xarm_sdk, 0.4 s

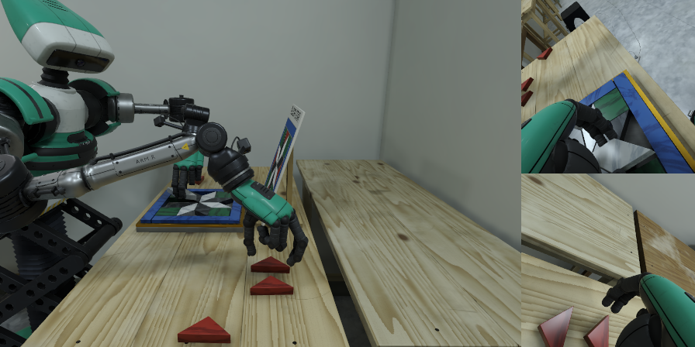R 670 -401 862, -1 0 -100, 95 -31 -1, 58, tips 15 10 124, 24 83 125, 7 83 125, -10 40 65, -21 39 59. L 430 -51 858, -9 9 -99, -1 100 9, 33, tips 15 -23 124, 24 -71 125, 6 -71 125, -10 -43 56, -22 -42 51. Base. Camera 652 -926 1155, -1 96 -27, 100 1 0
right.set_servo_cartesian([669.7, -400.9, 861.8, -179.5, 0.2, 71.9])
right.set_gripper_position(515)
right.move_thumb(14.9, 10.2, 124.3)
right.move_index(23.9, 83.4, 125.2)
right.move_middle(6.8, 83.3, 125.3)
right.move_ring(-9.6, 40.1, 65.5)
right.move_little(-21.3, 39.0, 59.4)
left.set_servo_cartesian([430.0, -51.3, 857.7, 174.9, -5.1, -179.1])
left.set_gripper_position(292)
left.move_thumb(15.3, -22.6, 124.1)
left.move_index(23.9, -70.5, 125.2)
left.move_middle(6.2, -70.7, 125.4)
left.move_ring(-10.4, -43.2, 55.6)
left.move_little(-21.9, -41.9, 50.5)
base.move(0.0, 0.0, 0.0)

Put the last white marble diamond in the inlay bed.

right.set_servo_cartesian([679.7, -420.4, 846.9, -179.9, 0.0, 65.5])
right.set_gripper_position(516)
right.move_thumb(15.0, 9.8, 124.3)
right.move_index(23.8, 83.5, 125.2)
right.move_middle(6.7, 83.5, 125.3)
right.move_ring(-9.6, 40.1, 64.8)
right.move_little(-21.0, 39.0, 59.5)
left.set_servo_cartesian([430.0, -51.2, 858.1, 174.9, -5.1, -179.1])
left.set_gripper_position(163)
left.move_thumb(16.0, -36.1, 120.7)
left.move_index(23.4, -63.3, 124.3)
left.move_middle(6.5, -63.2, 123.3)
left.move_ring(-10.7, -43.6, 55.4)
left.move_little(-21.4, -41.8, 50.5)
base.move(0.1, 0.0, 0.0)
